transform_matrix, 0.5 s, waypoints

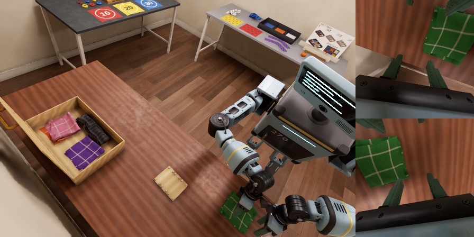R 580 -34 146, 28 9 -96, 96 0 28, 54. L 580 74 148, 27 -9 -96, -96 -1 -27, 54. Base. Camera 1029 -230 1005, -58 -29 -76, -62 76 19
right matrix: -0.028 0.960 0.278 0.580 0.996 0.004 0.086 -0.034 0.081 0.279 -0.957 0.146; gripper: 0.054
left matrix: -0.020 -0.962 0.274 0.580 -0.996 -0.005 -0.090 0.074 0.088 -0.275 -0.958 0.148; gripper: 0.054
base: 0.000 0.000 0.000

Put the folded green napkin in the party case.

right matrix: -0.001 0.993 0.120 0.445 0.997 -0.008 0.076 -0.047 0.076 0.120 -0.990 0.071
left matrix: -0.017 -0.993 0.114 0.448 -0.995 0.006 -0.097 0.061 0.096 -0.115 -0.989 0.071
